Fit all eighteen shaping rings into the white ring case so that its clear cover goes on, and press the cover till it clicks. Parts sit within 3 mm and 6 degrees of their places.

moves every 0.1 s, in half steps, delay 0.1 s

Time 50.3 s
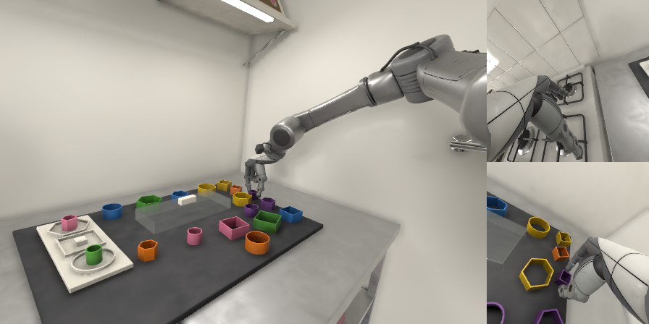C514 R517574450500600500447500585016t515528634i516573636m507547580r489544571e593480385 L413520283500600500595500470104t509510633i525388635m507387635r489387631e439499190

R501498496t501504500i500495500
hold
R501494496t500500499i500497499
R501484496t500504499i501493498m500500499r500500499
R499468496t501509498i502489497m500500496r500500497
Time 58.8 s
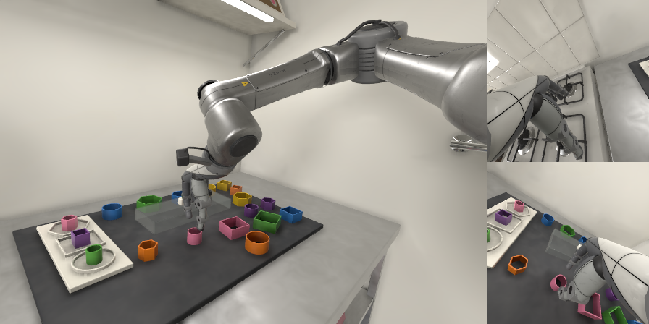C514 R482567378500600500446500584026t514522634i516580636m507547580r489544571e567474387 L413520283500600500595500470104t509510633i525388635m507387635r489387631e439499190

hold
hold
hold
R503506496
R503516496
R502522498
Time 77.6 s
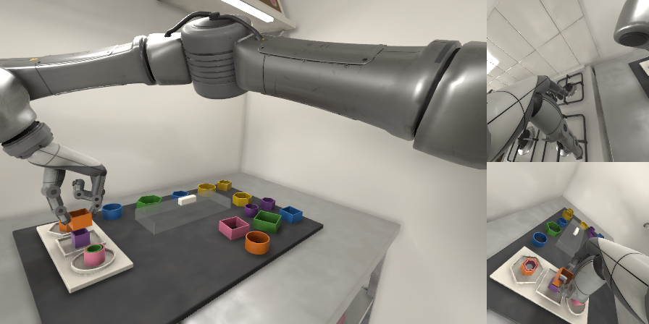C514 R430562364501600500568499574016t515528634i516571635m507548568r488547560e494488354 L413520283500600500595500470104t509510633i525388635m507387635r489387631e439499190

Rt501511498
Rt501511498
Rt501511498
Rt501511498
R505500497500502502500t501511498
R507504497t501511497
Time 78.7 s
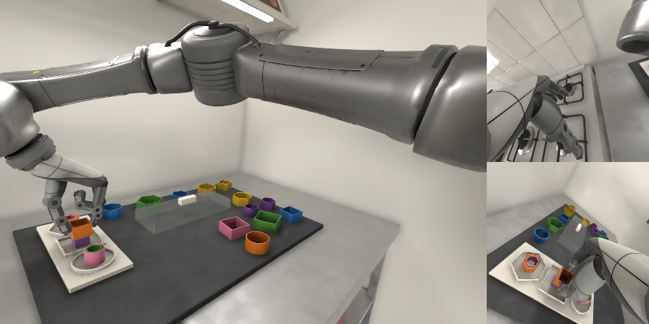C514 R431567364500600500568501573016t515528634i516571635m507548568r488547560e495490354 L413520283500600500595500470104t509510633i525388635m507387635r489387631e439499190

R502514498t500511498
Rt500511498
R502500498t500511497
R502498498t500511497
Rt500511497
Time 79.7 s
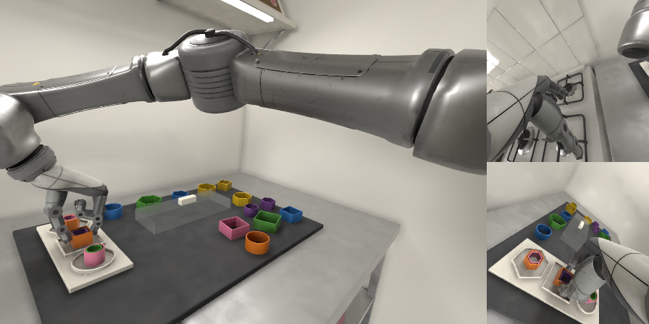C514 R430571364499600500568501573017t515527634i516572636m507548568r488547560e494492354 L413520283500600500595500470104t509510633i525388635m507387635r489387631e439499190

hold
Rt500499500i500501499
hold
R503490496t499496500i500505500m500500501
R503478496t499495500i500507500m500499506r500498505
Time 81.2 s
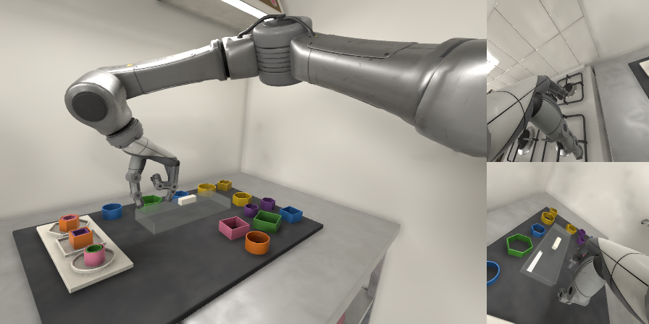C514 R464559386499600500575500566031t513519634i516584635m507547580r489543571e525478377 L413520283500600500595500470104t509510633i525388635m507387635r489387631e439499190

R592498557500508498500
R590498554500508498500
R590498556500508498500
R590498556500508500500
R590496554500508500500e573494515
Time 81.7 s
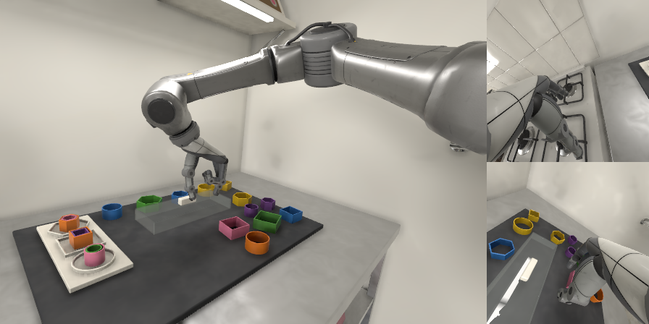C514 R486559400499600500579500561031t513519634i516584635m507547580r489543571e544477384 L413520283500600500595500470104t509510633i525388635m507387635r489387631e439499190

R590496554500508498500e569494510
R586502554500508498500e565502509
R582510551500508498500e562504507
R570520543
R548530529500504500500
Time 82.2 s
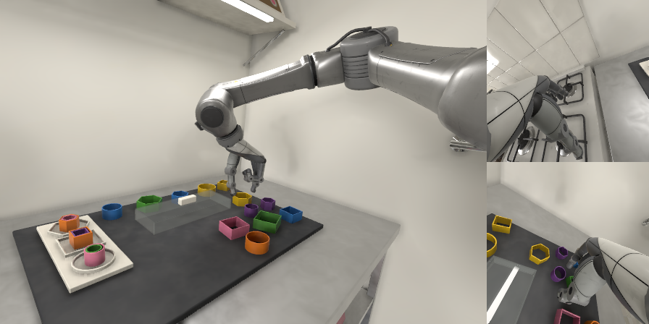C514 R511561417500600500584500555031t513519634i516584635m507547580r489543571e567477388 L413520283500600500595500470104t509510633i525388635m507387635r489387631e439499190

R528532515
R513524504
R504512499
R503504496
hold
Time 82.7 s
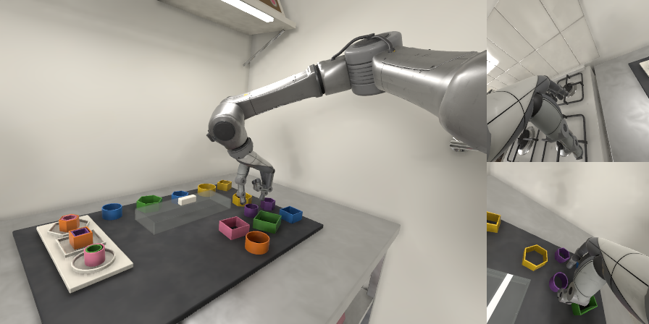C514 R515568419500600500584500554031t513519634i516584635m507547580r489543571e569479388 L413520283500600500595500470104t509510633i525388635m507387635r489387631e439499190

hold
R500496498
hold
hold
R498496498
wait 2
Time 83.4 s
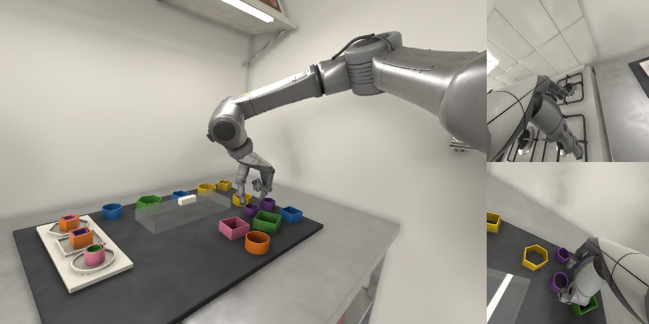C514 R515567419500600500584500554031t513519634i516584635m507547580r489543571e568479388 L413520283500600500595500470104t509510633i525388635m507387635r489387631e439499190

hold
R505506497
R505516495
R503522494
R503522496t500501500i500499500
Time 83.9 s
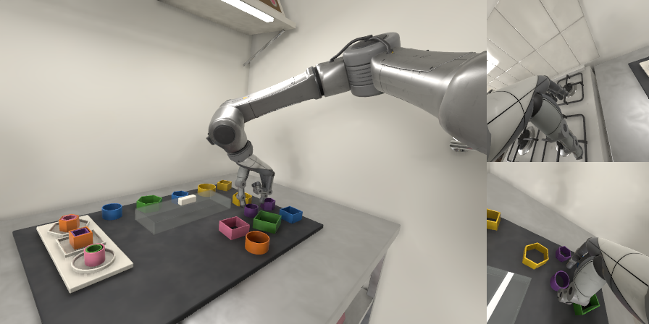C514 R515571419500600500584500554031t513519634i516584635m507547580r489543571e567480388 L413520283500600500595500470104t509510633i525388635m507387635r489387631e439499190

R502518498t501504500i500496500
R500510498i500492500
Rt501504500i500496500
R503498496i500496500
Rt501503500i500496500
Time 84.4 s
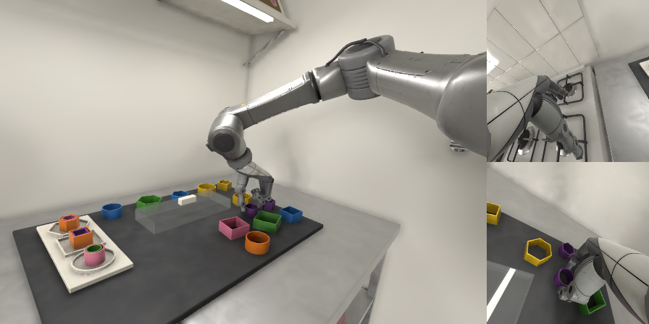C514 R515574419500600500584500554023t514523634i516578635m507547580r489543571e566481388 L413520283500600500595500470104t509510633i525388635m507387635r489387631e439499190

R502496498
R500486498t500500501i500501500
R499470496t500503500i500497500
R494448489t501508499i501492499m500500497r500500498
R481432478t501512497i501487497r500500497
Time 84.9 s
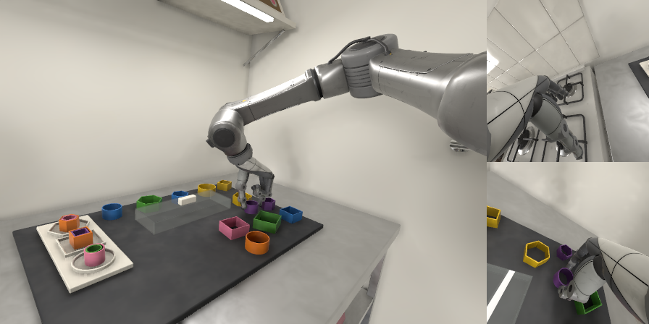C514 R514568418500600500584500554020t514525634i517576636m507547579r489543570e568479388 L413520283500600500595500470104t509510633i525388635m507387635r489387631e439499190

R461440459t501511497m500500496r500500497
R439460441t501512497i501488497m500500497r500500497e442488494
R429480431t501512498m500500497r500500497e424488491
R425492428t501512498m500500497r500500497e419498490
R428498426t501512498m500500497r500501497
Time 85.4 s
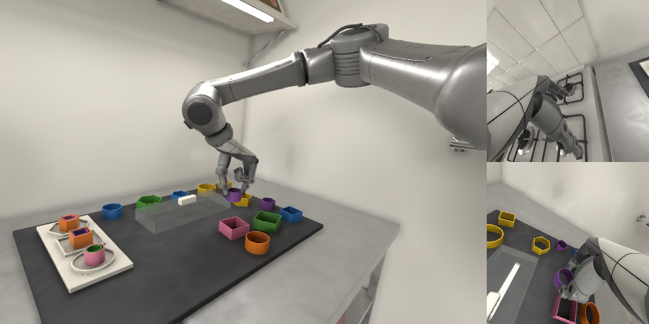C514 R500559405500600500584500554020t514525634i516574635m507547574r489544566e560476387 L413520283500600500595500470104t509510633i525388635m507387635r489387631e439499190

R430498427t501512498m500500497r500501497
R428498426t501512498m500500497r500501497
R426498426500500500500t501513498m500500497
R427498428t501513498m500501498r500501498
R428498426t501512497m500501498
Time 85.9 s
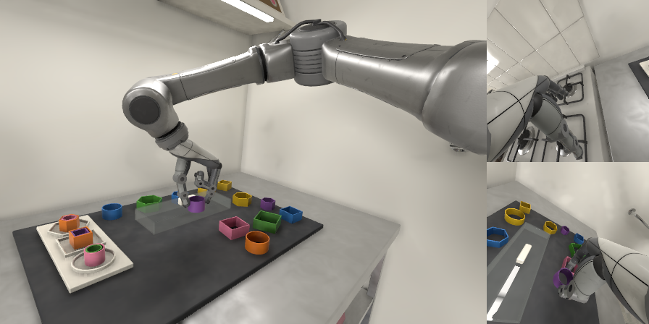C514 R478559383501600501584499554020t514525634i516574635m507547569r489545561e534478381 L413520283500600500595500470104t509510633i525388635m507387635r489387631e439499190

R428498426t501512497m500501499r500502499e416508461
R427498428t501512497m500501499e416510457
R428498426t500512498e416500447
R430498427t500512498e419498441
R431498431t500512498e425508442
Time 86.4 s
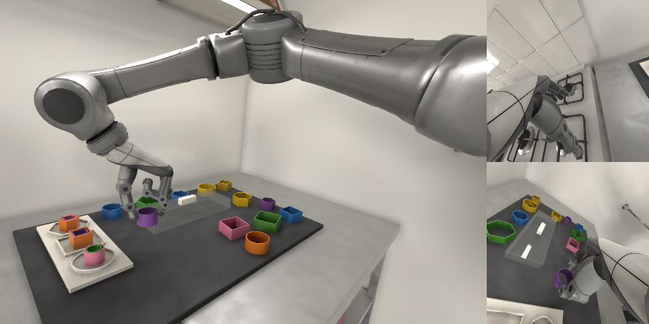C514 R459559366501600500584499554021t514525634i516574635m507549567r489547560e516478371 L413520283500600500595500470104t509510633i525388635m507387635r489387631e439499190

R438502436t500513497e432516445
R450506449t500513497
R462512461t500513497
R478514476t500512498
R492512488t500512498
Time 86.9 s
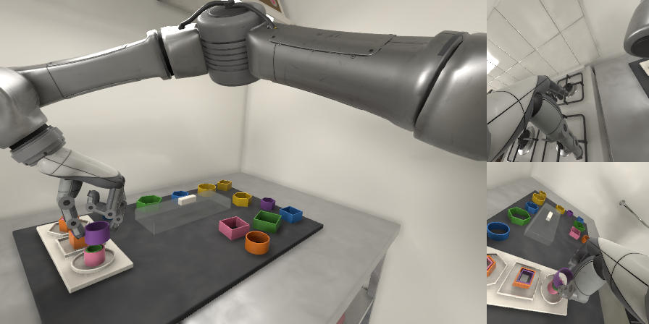C514 R444562351501600500584499554020t514525634i516574635m507549567r489547560e499482357 L413520283500600500595500470104t509510633i525388635m507387635r489387631e439499190

R501508496t500512498
Rt500513497
Rt500513497
Rt500512497
Rt500512498
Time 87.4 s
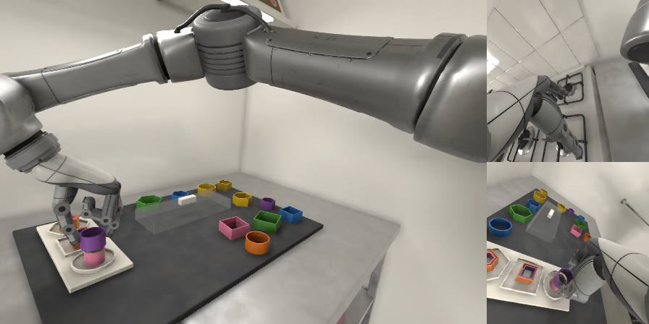C514 R444563351500600500584500554020t514525634i516574635m507549567r489547560e498483357 L413520283500600500595500470104t509510633i525388635m507387635r489387631e439499190

Rt500512498
Rt500512498
R504498499t500513497
Rt500513497
Rt500512497
Rt500512497
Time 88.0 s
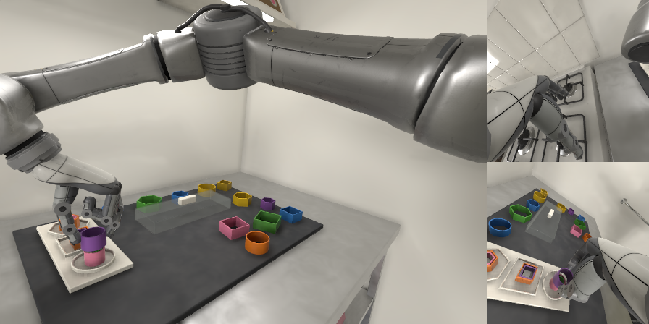C514 R444563351500600500584500554020t514525634i516574635m507549567r489547560e499483357 L413520283500600500595500470104t509510633i525388635m507387635r489387631e439499190

Rt500512498
R503498496500500502500t500512498
R503502496501500504500t500512498
R503506496501500504500t500513497
R503510496t500513497
R503514496t500512497
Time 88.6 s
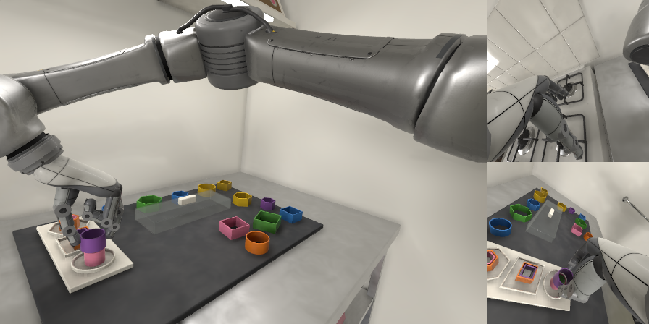C514 R444564351498600501584501554021t514525634i516574635m507549567r489547560e499483358 L413520283500600500595500470104t509510633i525388635m507387635r489387631e439499190

R500520498t499512498
R500522498t499512498
R502520498t499512497
R505512497t499513497
R503502496t499512497
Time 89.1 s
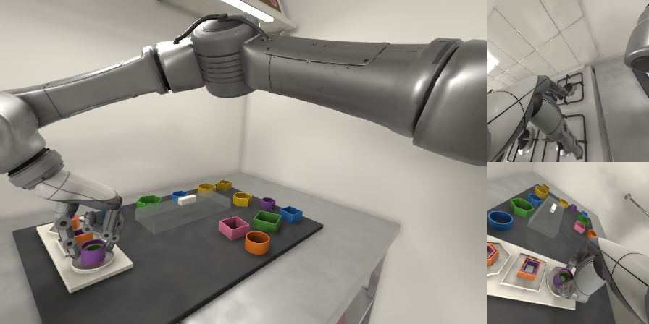C514 R444570351498600501584501554021t514525634i516574635m507549567r489547560e498486358 L413520283500600500595500470104t509510633i525388635m507387635r489387631e439499190

Rt499512498
Rt499512498
Rt499512497
R502498498t500506499i501494499
R502500498t500500499i500500501
Rt500499500i500501500
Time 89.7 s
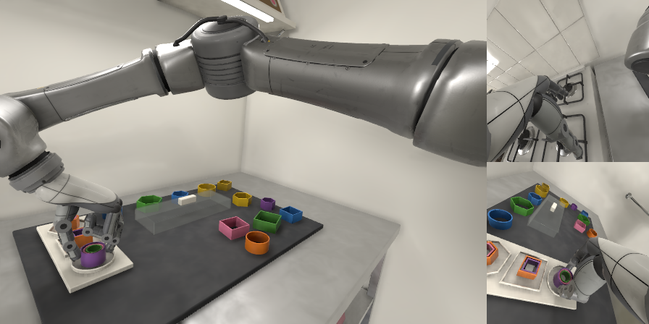C514 R444570351498600501584501554021t514525634i516574635m507549567r489547560e498486358 L413520283500600500595500470104t509510633i525388635m507387635r489387631e439499190

hold
Rt500499500i500500499
Ri500501500
R502492498t499495500i500505500m500500501
R502478498t499494500i500507500m500499506r500498505
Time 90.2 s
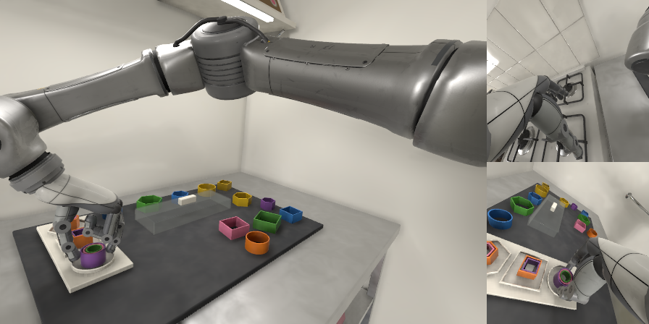C514 R444571351498600501584501554024t514523634i516576635m507549567r489547560e498487358 L413520283500600500595500470104t509510633i525388635m507387635r489387631e439499190

R511464508i500506500
R526454523t500498500m500500506r500499506
R547460543t500501500m500500506r500499506
R566478562500502500500t500501500m500499506r500499505
R577494572r500499504
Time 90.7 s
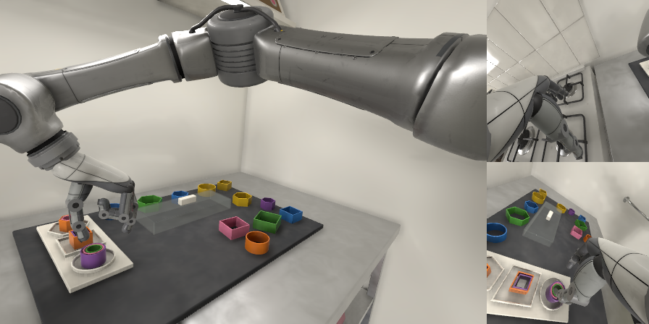C514 R451562358497600501584502554032t513518634i516584635m507548577r489544569e509479366 L413520283500600500595500470104t509510633i525388635m507387635r489387631e439499190

R578498575500502498500
R578498575
R577498572500502498500e567490536
R577496572500504498500e565490532
R579496573
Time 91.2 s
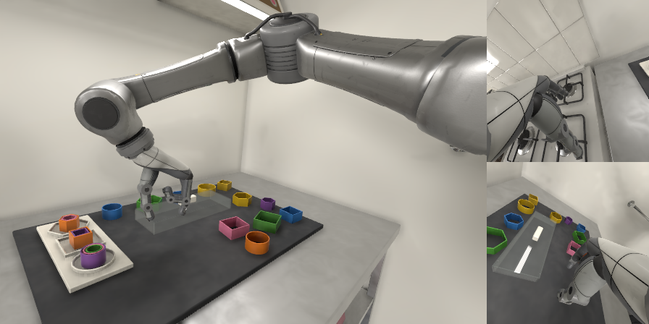C514 R472562379498600500585502552031t513518634i516584635m507547580r489544571e530476379 L413520283500600500595500470104t509510633i525388635m507387635r489387631e439499190

R579498573500502498500
R579498573
R577496572500502498500
R577496572
R577496572502502498500
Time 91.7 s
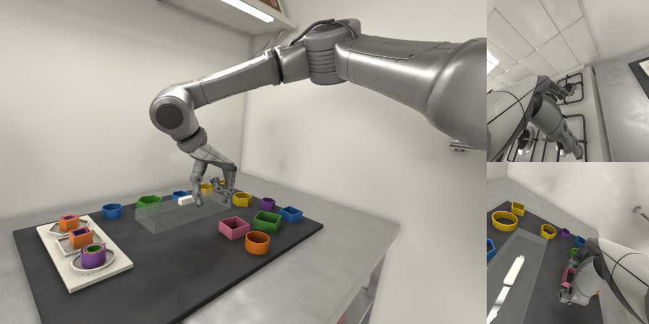C514 R493562400499600500586501551031t513518634i516584635m507547580r489544571e552476386 L413520283500600500595500470104t509510633i525388635m507387635r489387631e439499190

R577496572502502498500
R579498573
R579498573500502500500
R577500570e547498500
R571502567502502498500e537498498
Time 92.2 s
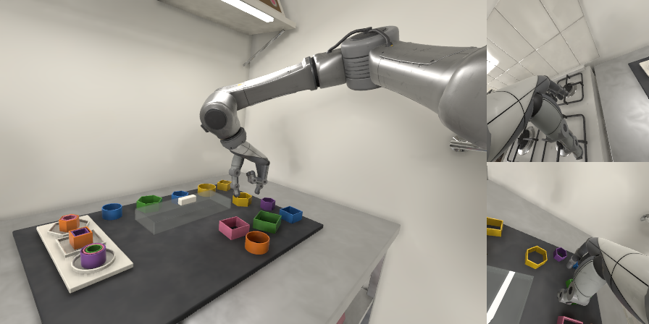C514 R513562419499600500587501550031t513518634i516584635m507547580r489544571e568477387 L413520283500600500595500470104t509510633i525388635m507387635r489387631e439499190

R561508557502502498500e528508501
R549518545
R532522528
R516520511
R506512501
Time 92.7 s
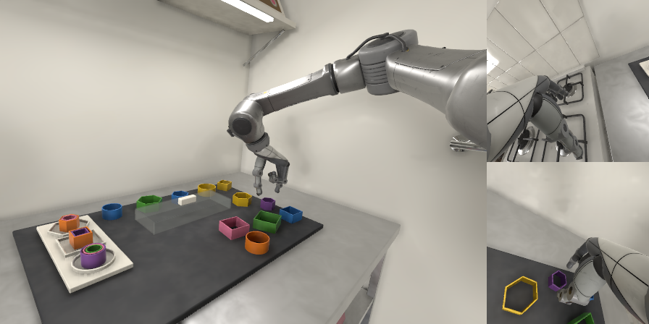C514 R527566433500600500587500549031t513518634i516584635m507547580r489544571e576478387 L413520283500600500595500470104t509510633i525388635m507387635r489387631e439499190

hold
hold
hold
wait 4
R501496496
hold
